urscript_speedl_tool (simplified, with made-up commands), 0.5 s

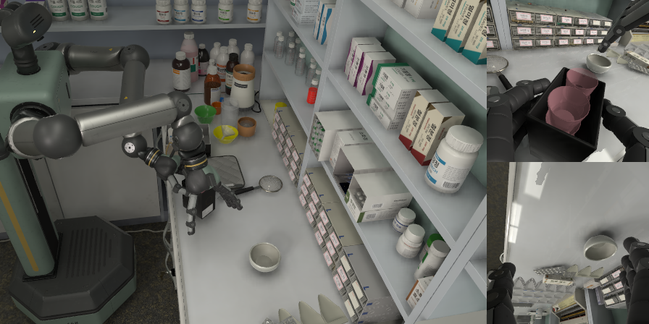R -27 841 753, 31 88 -35, 75 0 67, 126, tips 0 -75 145, 23 74 147, 0 74 147, -23 74 147. L -81 887 914, 87 34 -36, -34 -12 -93, 61, tips 0 45 145, 23 -29 146, 0 -34 147, -23 -39 147. Camera 992, 4 65 76, 100 -7 0

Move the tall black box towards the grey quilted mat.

right: speedl(in_tool([0.000, 0.000, 0.000, 0.00, 0.00, 0.00]), a=5)
right: rq_move(0)
right: set_thumb([0.000, 0.000, 0.000])
right: set_index([0.000, 0.000, 0.000])
right: set_middle([0.000, 0.000, 0.000])
right: set_ring([0.000, 0.000, 0.000])
left: speedl(in_tool([-0.012, 0.000, 0.005, 0.00, 0.00, 0.00]), a=5)
left: rq_move(161)
left: set_thumb([0.000, 0.000, 0.000])
left: set_index([0.000, 0.000, 0.000])
left: set_middle([0.000, 0.000, 0.000])
left: set_ring([0.000, 0.000, 0.000])
